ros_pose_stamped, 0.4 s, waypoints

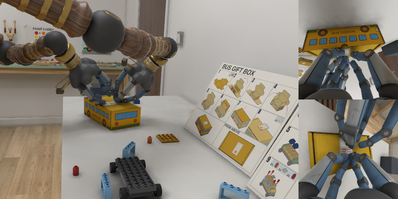R 725 10 94, -47 44 -77, 69 72 0, 6, tips 0 -12 178, 11 0 180, 4 14 180, -5 2 177. L 664 34 110, 69 8 -72, -52 75 -42, 26, tips 0 23 179, 30 1 182, 0 -23 179, -23 0 179. Base. Camera 151 -997 371, 57 79 -23, 82 -57 6
right_pose: {position: {x: 0.7254, y: 0.0104, z: 0.0938}, orientation: {x: -0.349, y: -0.873, z: -0.127, w: 0.317}}
right_gripper: {position: 0.0063}
right_thumb: {thumb_x: 0.0000, thumb_y: -0.0116, thumb_z: 0.1784}
right_index: {index_x: 0.0108, index_y: -0.0002, index_z: 0.1797}
right_middle: {middle_x: 0.0035, middle_y: 0.0143, middle_z: 0.1803}
right_ring: {ring_x: -0.0050, ring_y: 0.0024, ring_z: 0.1767}
left_pose: {position: {x: 0.6643, y: 0.0339, z: 0.1101}, orientation: {x: -0.342, y: 0.861, z: -0.097, w: 0.365}}
left_gripper: {position: 0.0263}
left_thumb: {thumb_x: 0.0000, thumb_y: 0.0234, thumb_z: 0.1794}
left_index: {index_x: 0.0300, index_y: 0.0013, index_z: 0.1817}
left_middle: {middle_x: -0.0005, middle_y: -0.0225, middle_z: 0.1794}
left_ring: {ring_x: -0.0229, ring_y: -0.0001, ring_z: 0.1787}
base: {forward: 0.0000, left: 0.0000, turn_left: 0.000}

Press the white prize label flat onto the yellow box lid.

right_pose: {position: {x: 0.7236, y: 0.0112, z: 0.0884}, orientation: {x: -0.352, y: -0.871, z: -0.128, w: 0.316}}
right_gripper: {position: 0.0000}
right_thumb: {thumb_x: 0.0000, thumb_y: -0.0063, thumb_z: 0.1757}
right_index: {index_x: 0.0021, index_y: 0.0007, index_z: 0.1748}
right_middle: {middle_x: 0.0002, middle_y: 0.0032, middle_z: 0.1745}
right_ring: {ring_x: -0.0014, ring_y: 0.0004, ring_z: 0.1749}
left_pose: {position: {x: 0.6385, y: 0.0567, z: 0.1214}, orientation: {x: -0.342, y: 0.860, z: -0.096, w: 0.365}}
left_gripper: {position: 0.0262}
left_thumb: {thumb_x: 0.0000, thumb_y: 0.0224, thumb_z: 0.1794}
left_index: {index_x: 0.0234, index_y: 0.0005, index_z: 0.1792}
left_middle: {middle_x: -0.0004, middle_y: -0.0225, middle_z: 0.1794}
left_ring: {ring_x: -0.0229, ring_y: -0.0002, ring_z: 0.1777}
base: {forward: 0.0000, left: -0.0003, turn_left: 0.000}
